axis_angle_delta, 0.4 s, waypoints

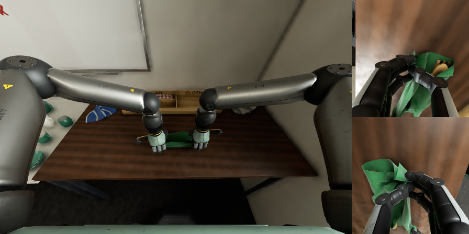R 467 -116 57, 3 0 -100, -100 -7 -3, 0, tips 0 -2 143, 23 -1 144, 0 13 148, -23 0 144. L 454 90 52, 3 0 -100, 96 28 3, 0, tips 0 4 142, 23 0 143, 0 -12 147, -23 -1 144. Base. Head 0 46. Camera 137 0 614, 69 0 -72, 0 -100 0

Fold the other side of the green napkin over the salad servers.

right position: 2.1 0.2 2.2; rotation: 0.19 -0.98 0.10 5.4; thumb: 0.0 1.1 -0.6; index: 0.0 0.0 0.0; middle: 0.0 -1.5 -0.5; ring: 0.0 0.0 0.0
left position: 1.9 0.2 2.3; rotation: 0.15 -0.82 -0.55 6.7; thumb: 0.0 -0.9 -0.4; index: 0.0 0.0 0.0; middle: 0.0 1.1 -0.4; ring: 0.0 0.1 0.0
base: 0.0 0.0 0.0
